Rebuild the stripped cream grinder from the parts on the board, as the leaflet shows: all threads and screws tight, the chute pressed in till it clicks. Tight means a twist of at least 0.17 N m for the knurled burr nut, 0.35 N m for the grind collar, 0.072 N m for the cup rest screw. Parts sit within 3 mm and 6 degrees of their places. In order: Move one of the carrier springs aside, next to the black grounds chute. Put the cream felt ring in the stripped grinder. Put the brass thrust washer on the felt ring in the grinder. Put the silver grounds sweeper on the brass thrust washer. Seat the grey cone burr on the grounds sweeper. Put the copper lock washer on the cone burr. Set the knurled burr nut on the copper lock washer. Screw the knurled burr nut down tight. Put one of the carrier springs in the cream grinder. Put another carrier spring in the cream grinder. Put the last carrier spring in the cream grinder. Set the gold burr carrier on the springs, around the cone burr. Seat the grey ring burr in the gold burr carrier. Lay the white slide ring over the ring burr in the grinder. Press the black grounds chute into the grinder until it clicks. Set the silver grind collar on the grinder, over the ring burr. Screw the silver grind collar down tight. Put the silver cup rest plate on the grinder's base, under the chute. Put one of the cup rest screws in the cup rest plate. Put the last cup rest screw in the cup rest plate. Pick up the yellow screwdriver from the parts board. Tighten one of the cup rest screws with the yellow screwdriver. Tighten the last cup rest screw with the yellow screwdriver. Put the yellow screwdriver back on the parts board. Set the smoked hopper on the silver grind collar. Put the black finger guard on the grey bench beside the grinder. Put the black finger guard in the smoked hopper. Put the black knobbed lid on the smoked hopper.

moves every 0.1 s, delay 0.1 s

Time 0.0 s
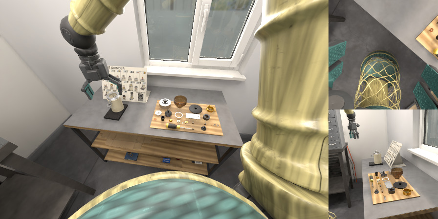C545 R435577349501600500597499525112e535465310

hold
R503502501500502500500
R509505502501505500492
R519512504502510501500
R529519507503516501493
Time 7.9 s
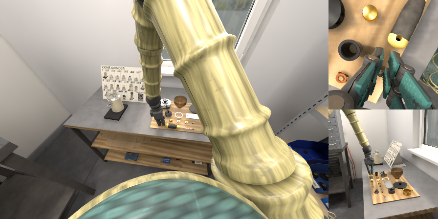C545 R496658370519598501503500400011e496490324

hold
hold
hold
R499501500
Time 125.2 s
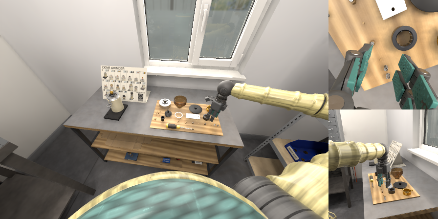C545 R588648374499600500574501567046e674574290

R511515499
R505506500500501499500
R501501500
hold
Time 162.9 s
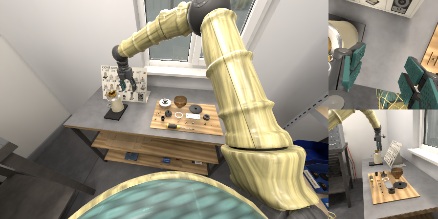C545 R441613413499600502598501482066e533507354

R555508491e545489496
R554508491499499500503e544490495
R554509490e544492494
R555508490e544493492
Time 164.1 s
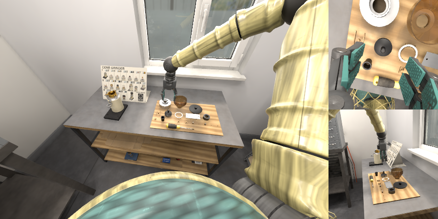C545 R515624400499600501599501484069e597499339

R554507491499500499500e542505482
R554508492499499499500e541507481
R555508491e542508478
R554507491e541509477
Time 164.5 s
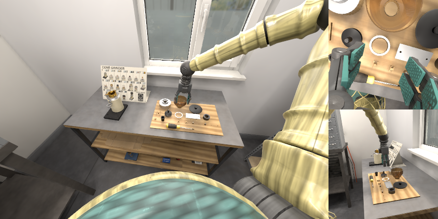C545 R536627396499600500599501485069e611501333

R555507491e541510475
R554508491e540512474
R554510491e539514474
R552512491500499499500e536516475
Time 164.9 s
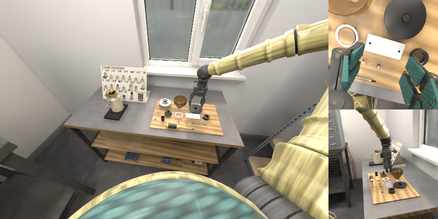C545 R560631392499600500599501485069e630506322

R547519492e530517480
R539527494e522518488
R530533496e513517498
R521534497e507515504
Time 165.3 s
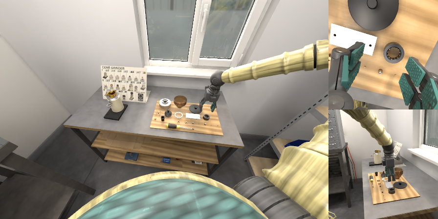C545 R579640389499600500599501486069e644515313

R513527498e503511506
R507517499e500507505
R503508499e499503503
Re499500501
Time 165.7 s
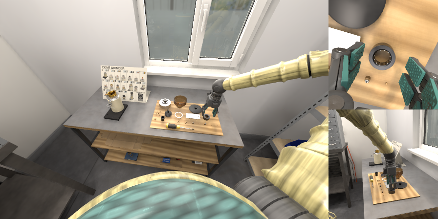C545 R584651388499600500599501486069e646520314

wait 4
R499499500
hold
hold
hold
R498504500500500500493
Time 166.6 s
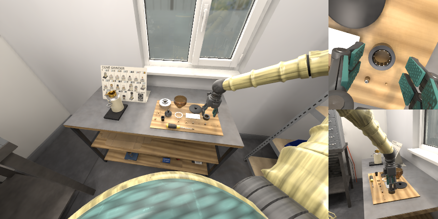C545 R584651388500600500599500486069e646520315

R497509500500500500491
R498512500e497505508
R499512500e498506507
R499509499e499505505
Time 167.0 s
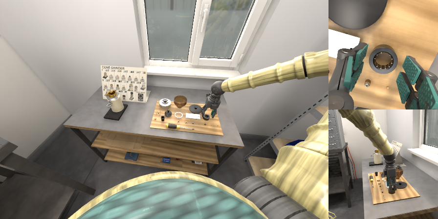C545 R583655388500600500599500486060e645521317

R499505499e500503502
R499501500e500501501
hold
hold
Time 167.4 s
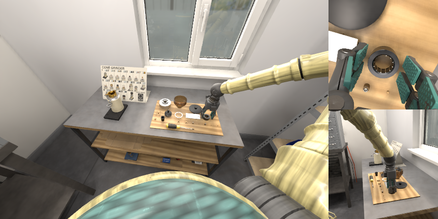C545 R583658388500600500599500486060e645523318

R500500500500500500483
hold
R499499499
hold
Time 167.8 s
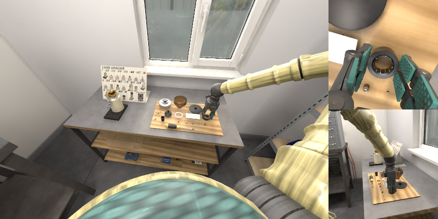C545 R583658388499600500599501486048e645523318

hold
R500496500
R500492500
R499486500
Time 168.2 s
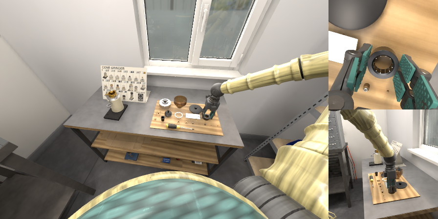C545 R583657388499600500599501486048e645522318

R499483499e502494492
R499484499e503496492
R500489500e502497495
R500494500e500498498
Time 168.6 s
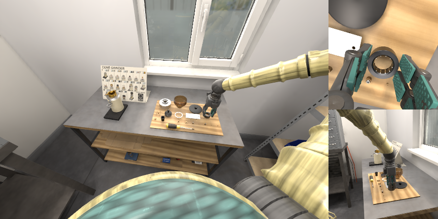C545 R583650388499600500599501486048e646520315

Re500499499
hold
hold
R498493500
R496485500
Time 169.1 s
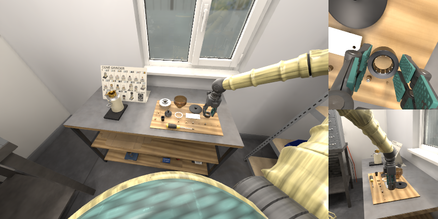C545 R583650388499600500599501486048e646520314

R492471500e499489492
R487461501e498486490
R477457503e491481495
R467460504500499500500e482479503
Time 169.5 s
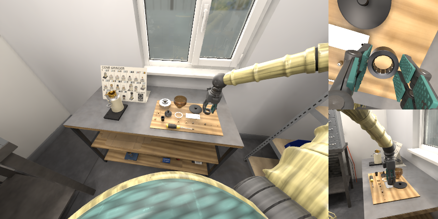C545 R579637389499600500599501486048e644513311

R457471506500497499500e474480514
R450481507500496500500e468484523
R447488507500497500500e464486526
R446490508500497501500e463487526
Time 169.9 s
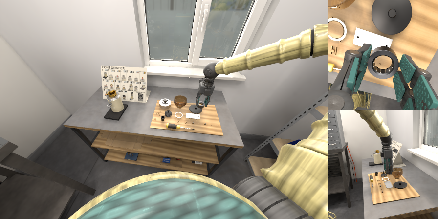C545 R560626391501600500599500490048e631505319

R446491508500496501500e462489526
R445490508500496501500e461490524
R446491507500497501500e461492522
R447491508501497501500e461494521
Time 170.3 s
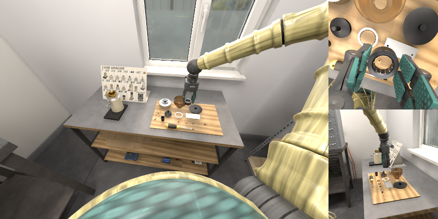C545 R540622394501600500600499495048e617501328

R446491508501497501500e460495520
R446490508500497501500e460496519
R445490508500497501500e459497518
R446491508501496501500e459498517
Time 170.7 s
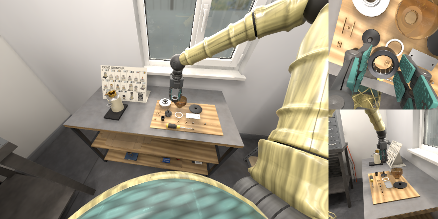C545 R517619398500600500600500499048e599498337

R447491508501496500500e459500516
R446490508500497500500e459501515
R446491508500497501500e459502513
R446491508501497501500e459503511
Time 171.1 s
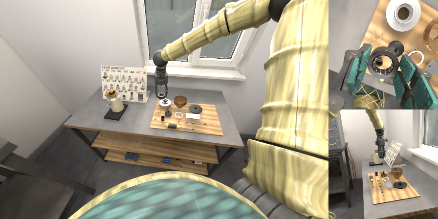C545 R493615402501600500600499504048e581498344

R447491507501497501500e459504511
R447490507500496500500e458505510
R447491508500496500500e458507509
R447491508500497501500e458509508
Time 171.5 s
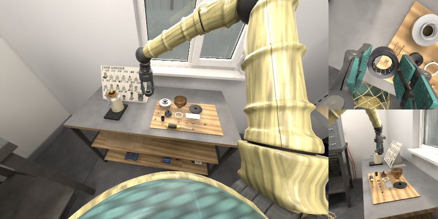C545 R467611406500600499599500510048e557501350

R447491508501497501500e458509506
R447492507501497500500e457511506
R446493507501496500500
R446494508500496501500
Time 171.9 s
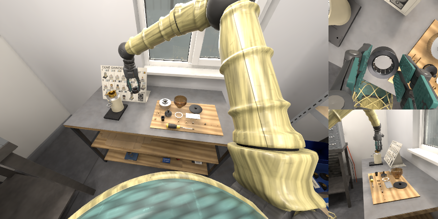C545 R447608409500600500599500514048e543504353

R446495508501497501500e455518503
R447497508501497501500
R447498507501497500500
R448500508501497500500
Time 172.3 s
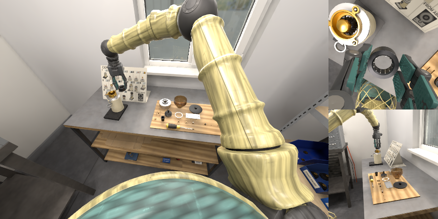C545 R420606413500600499598500520048e517514354

R456507506e459527499
R468514505501498501500
R483516504
R494513502
